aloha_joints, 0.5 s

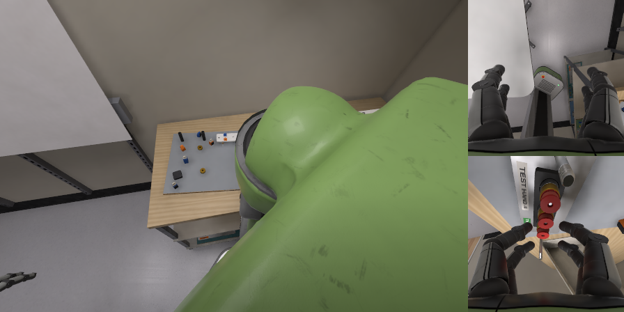R joints 64 -3 22 97 91 146 107, 142 -586 96, -41 -22 -89, 47 -88 0, 42, tips 18 -29 146, 18 29 147, -18 29 147, -18 -29 147. L joints 16 -2 73 48 107 163 -148, 515 322 202, 0 0 -100, 52 -85 0, 126, tips 18 74 147, 18 -74 147, -18 -74 147, -18 74 147. Torso joints 807. Base. Head -56 55. Camera 73 -61 782, 32 -47 -82, -83 -56 0
[0.282, -0.040, 1.267, 0.833, 1.866, 2.843, -2.585, 1.00, 0.018, 0.074, 0.147, 0.018, -0.074, 0.147, -0.018, -0.074, 0.147, -0.018, 0.074, 0.147, 1.115, -0.049, 0.386, 1.688, 1.591, 2.556, 1.865, 0.33, 0.018, -0.029, 0.146, 0.018, 0.029, 0.147, -0.018, 0.029, 0.147, -0.018, -0.029, 0.147, 0.807, 0.000, 0.000, 0.000, -0.978, 0.961]

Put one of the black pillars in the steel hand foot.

[0.282, -0.038, 1.265, 0.833, 1.866, 2.843, -2.584, 1.00, 0.018, 0.074, 0.147, 0.018, -0.074, 0.147, -0.018, -0.074, 0.147, -0.018, 0.074, 0.147, 0.933, -0.034, 0.499, 1.617, 1.481, 2.719, 1.718, 0.33, 0.018, -0.029, 0.146, 0.018, 0.029, 0.147, -0.018, 0.029, 0.147, -0.018, -0.029, 0.147, 0.807, 0.000, 0.000, 0.000, -0.977, 0.960]
